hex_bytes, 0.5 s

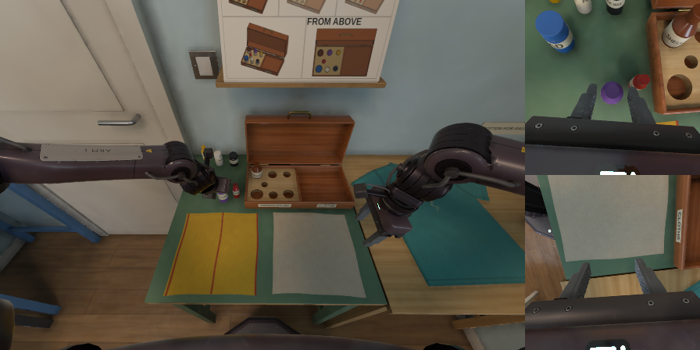R 270 484 240, -14 99 1, 5 0 100, 64. L -151 554 434, 8 85 53, 99 0 -15, 44. Base. Head 0 48. Camera 1433, 0 75 67, 100 0 0

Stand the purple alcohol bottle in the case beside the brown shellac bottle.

8008008008008008006BE81B8077B5800800800E40800800800800800
